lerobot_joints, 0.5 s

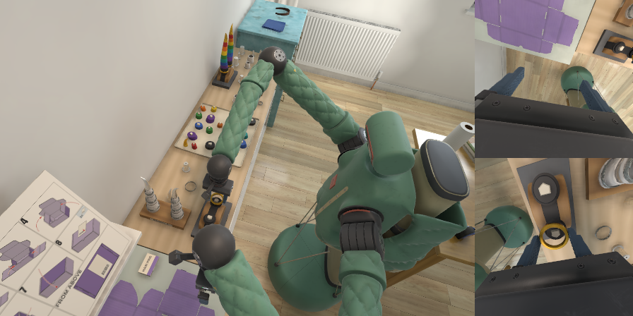R joints 123 10 -112 106 -61 69 -4, 623 165 134, 0 0 -100, 100 -5 0, 56. L joints 141 79 -107 113 113 -116 38, 544 524 349, 0 0 -100, 0 -100 0, 110. Torso joints 459. Base. Camera 502 732 1102, 7 -63 -77, -97 -23 10
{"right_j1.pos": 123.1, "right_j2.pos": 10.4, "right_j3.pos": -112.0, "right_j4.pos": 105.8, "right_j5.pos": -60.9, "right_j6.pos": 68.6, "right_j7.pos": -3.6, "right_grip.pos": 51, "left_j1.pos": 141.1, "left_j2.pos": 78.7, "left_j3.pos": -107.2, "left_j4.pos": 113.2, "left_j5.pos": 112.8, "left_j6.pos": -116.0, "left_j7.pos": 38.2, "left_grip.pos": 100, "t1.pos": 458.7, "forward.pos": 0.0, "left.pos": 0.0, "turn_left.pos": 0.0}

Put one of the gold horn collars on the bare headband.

{"right_j1.pos": 122.3, "right_j2.pos": 10.2, "right_j3.pos": -112.5, "right_j4.pos": 105.7, "right_j5.pos": -61.7, "right_j6.pos": 68.0, "right_j7.pos": -3.5, "right_grip.pos": 42, "left_j1.pos": 141.1, "left_j2.pos": 78.7, "left_j3.pos": -107.2, "left_j4.pos": 113.2, "left_j5.pos": 112.8, "left_j6.pos": -116.0, "left_j7.pos": 38.2, "left_grip.pos": 100, "t1.pos": 458.7, "forward.pos": 0.0, "left.pos": 0.0, "turn_left.pos": 0.0}
